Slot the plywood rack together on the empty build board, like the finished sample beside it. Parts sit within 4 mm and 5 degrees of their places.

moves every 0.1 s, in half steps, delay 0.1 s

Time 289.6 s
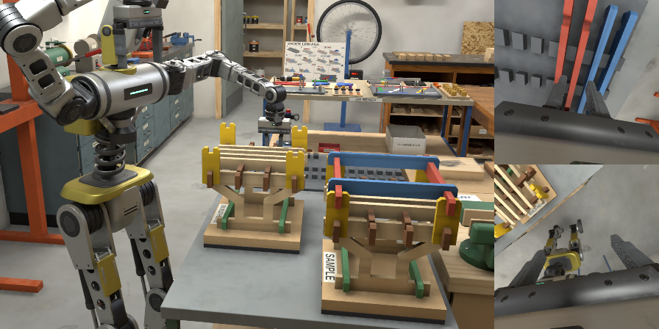C519 R438545558500600500449500414110e381523530 L525647708499600499401499515033e469571749

L499498498502500499500
hold
hold
L503522500500498500492
L503542500
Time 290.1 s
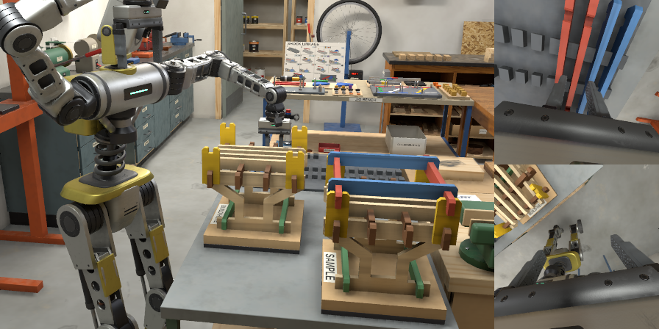C519 R438545558500600500449500414110e381523530 L525646708500600500401500515033e469571749

L500546500
L500540500
L500536500
L500532500
L500520500
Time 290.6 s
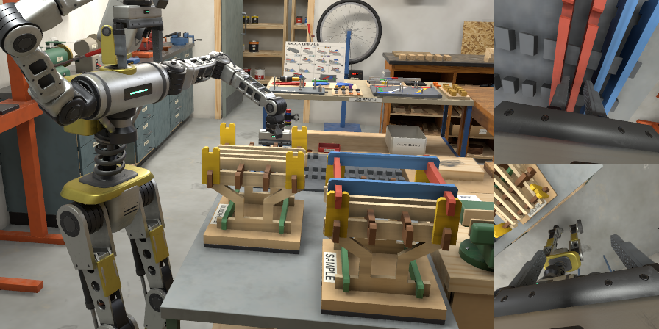C519 R438545558500600500449500414110e381523530 L525658708500600500401500514025e473572747

hold
hold
L500498500500500500475
hold
L500500500
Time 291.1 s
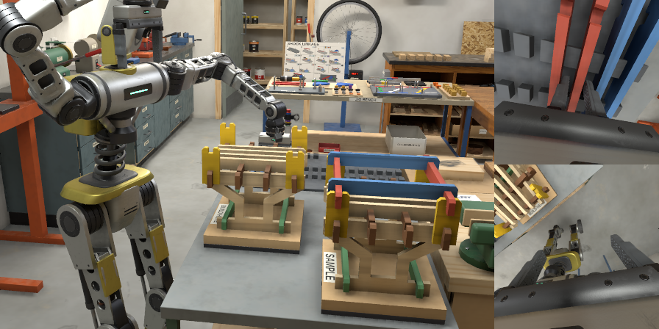C519 R438545558500600500449500414110e381523530 L525660708500600500401500514024e473573747

hold
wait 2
L500470500
L500438494
L503420473
L503414452
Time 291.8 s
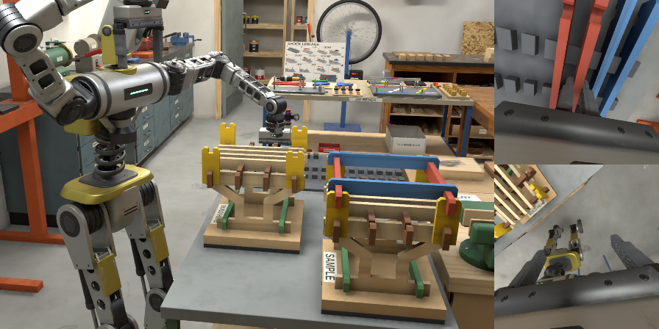C519 R438545558500600500449500414110e381523530 L525651707500600500401500514011e471571748

L506414437
L505418432
L506420431
L506422431
L506422431
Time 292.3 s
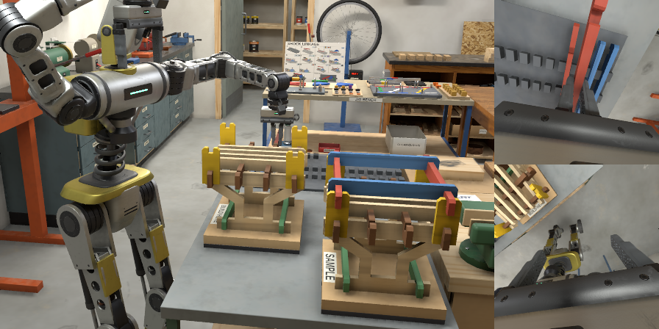C519 R438545558500600500449500414110e381523530 L526628690500600500401500514011e480573743

L505420429
Re500500500 L505420429e557490453
L507424428
L509432421
L508442414
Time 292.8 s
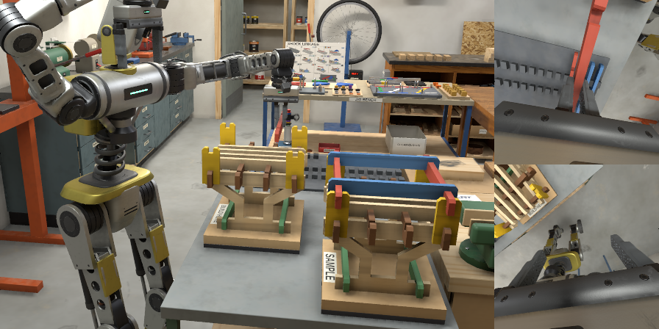C519 R438545558500600500449500414110e381523530 L528609672500600500401500514011e492571732

L507448407
L507454404e547468420
L507458404e535450422
L507460401e527440418
L509468400e522448412
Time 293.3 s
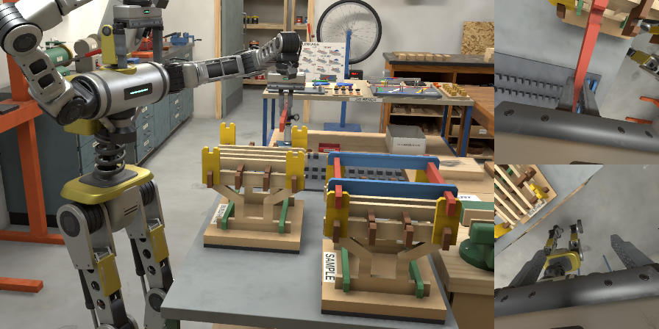C519 R438545558500600500449500414110e381523530 L529593644500600500401499514011e507560706

L509478397e518464408
L509488397e514478406
L509494394
L509498394
L509500394
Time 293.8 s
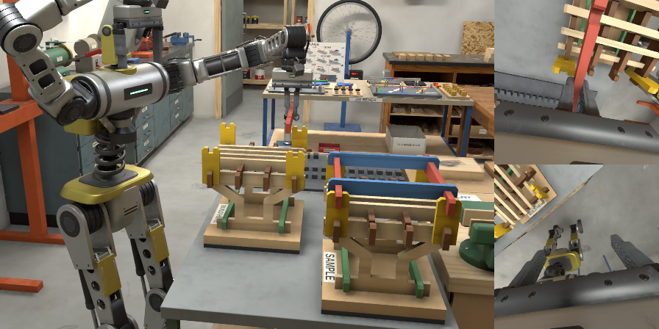C519 R438544558500600500449500414110e381523530 L531589619499600500401499514011e510554684

L509500394
L509500400
L506510424
L505520454
L504516480
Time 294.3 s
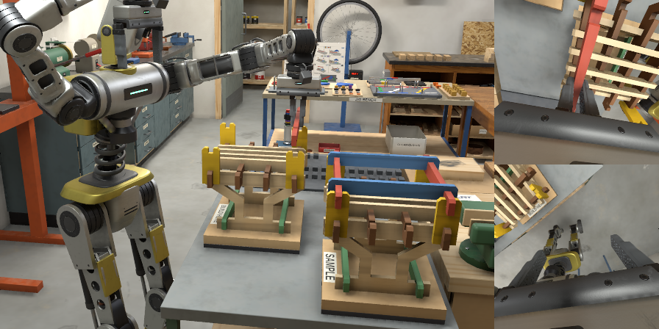C519 R438545558500600500449500414110e381523530 L533590592499600500401499514011e505553656

hold
hold
hold
L500504503
L500508506
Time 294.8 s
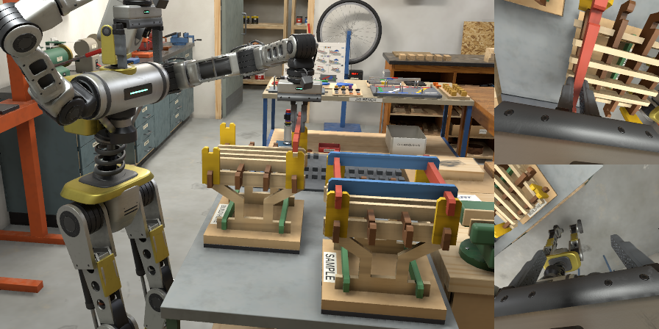C519 R438545558500600500449500414110e381523530 L533592589500600500401500514011e504554653

L501510504
L501510502
L500510500
L500510500
L500510500
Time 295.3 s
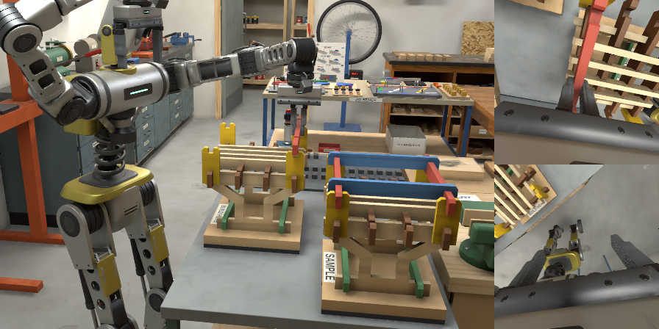C519 R438545558500600500449500414110e381523530 L533594590500600500401500514011e505556655

L500512500e501498502
L501512502
L501510502
L501510502
L501512502
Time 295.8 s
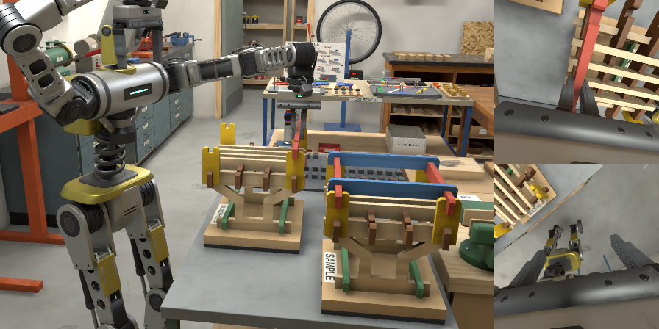C519 R438545558500600500449500414110e381523530 L533597590500600500401500514011e505556655

L501516502
L503518503
L503514503
L503512503
hold
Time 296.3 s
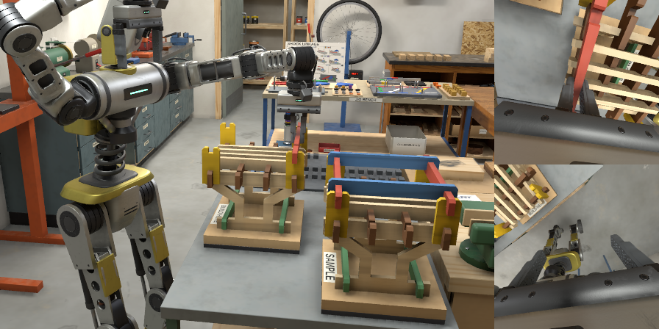C519 R438545558500600500449500414110e381523530 L533600590500600500401500514011e506557656

hold
hold
L501500502
hold
hold
hold
L500500500
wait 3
L500500500500500500514
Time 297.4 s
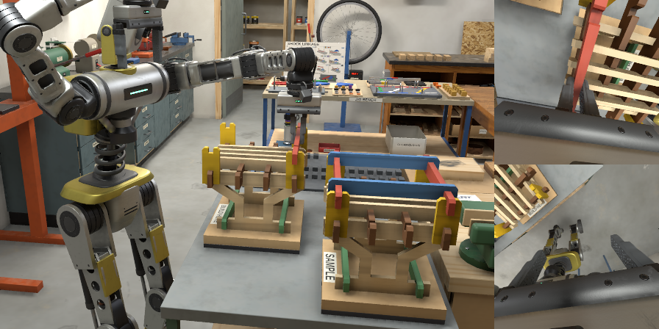C519 R438545558500600500449500414110e381523530 L533600590500600500401500514011e506558656

hold
hold
hold
L500494500
L501470502
L500450513500500500508
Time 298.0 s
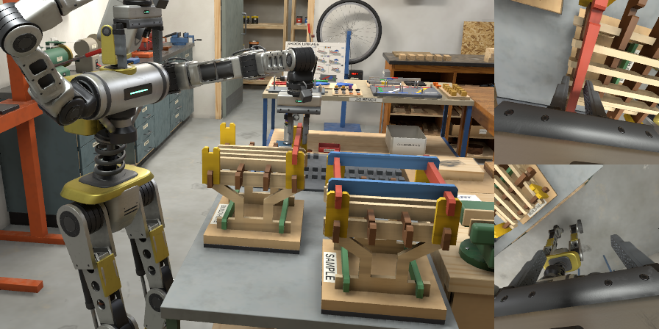C519 R438545558500600500449500414110e381523530 L533599590500600500401500514025e505556655

L500456545
L500474579
L500488601
L499498606e513500610
L498500608
